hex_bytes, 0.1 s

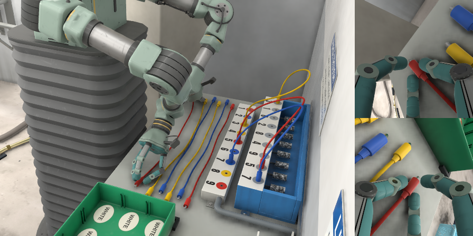R -79 711 831, -34 59 -74, -91 -40 10, 22, tips 0 -18 146, 17 10 147, -16 10 147. L 97 711 1366, 16 59 79, 80 40 -45, 21, tips 0 17 146, 17 -9 147, -16 -11 147. Base. Camera 730, 2 52 85, 100 -4 0

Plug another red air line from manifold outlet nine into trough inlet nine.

800800800800800800E7C8008008007FC7F180380E800802800800800800800800E8F8008008008008008008117FF802800800800
